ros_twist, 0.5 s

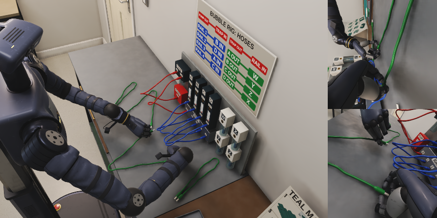R 533 -152 -4, -15 4 -99, 31 95 0, 9, tips 17 30 107, 18 64 108, 6 43 74, -10 40 66, -21 39 60. L 502 28 39, 73 10 -68, -14 99 -1, 0, tips 16 -36 124, 16 -56 125, 7 -45 63, -10 -43 56, -22 -42 51. Base. Camera 170 -858 1157, 30 64 -71, 90 -43 0

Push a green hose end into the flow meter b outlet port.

right_twist: {linear: {x: 0.000, y: 0.000, z: 0.000}, angular: {x: 0.00, y: 0.00, z: 0.00}}
right_gripper: {position: 0.001}
right_thumb: {thumb_x: 0.000, thumb_y: 0.010, thumb_z: 0.001}
right_index: {index_x: 0.001, index_y: -0.010, index_z: 0.001}
right_middle: {middle_x: 0.000, middle_y: 0.000, middle_z: 0.000}
right_ring: {ring_x: 0.000, ring_y: 0.000, ring_z: 0.000}
right_little: {little_x: 0.000, little_y: 0.000, little_z: 0.000}
left_twist: {linear: {x: 0.000, y: 0.000, z: 0.000}, angular: {x: 0.00, y: 0.00, z: 0.00}}
left_gripper: {position: 0.000}
left_thumb: {thumb_x: 0.000, thumb_y: 0.000, thumb_z: 0.000}
left_index: {index_x: 0.000, index_y: 0.000, index_z: 0.000}
left_middle: {middle_x: 0.000, middle_y: 0.000, middle_z: 0.000}
left_ring: {ring_x: 0.000, ring_y: 0.000, ring_z: 0.000}
left_little: {little_x: 0.000, little_y: 0.000, little_z: 0.000}
cmd_vel: {linear: {x: 0.000, y: 0.000}, angular: {z: 0.000}}
